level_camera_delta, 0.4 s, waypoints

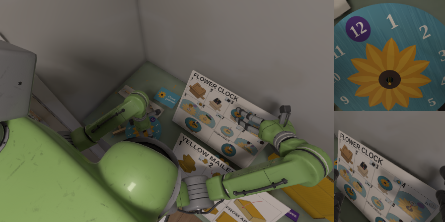R 299 631 329, -3 57 82, 100 0 4, 126, tips 18 -74 147, 18 74 147, -18 74 147, -18 -74 147. L -130 919 399, -1 100 -1, 38 0 -93, 126, tips 19 88 138, 18 -88 137, -18 -88 138, -18 89 137. Base. Camera 991, -2 88 48, 100 2 0

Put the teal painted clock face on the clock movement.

R500500500i500500500m500500500 L500511500500500500500t499486506i501525510m501525510r501470511 B500500500
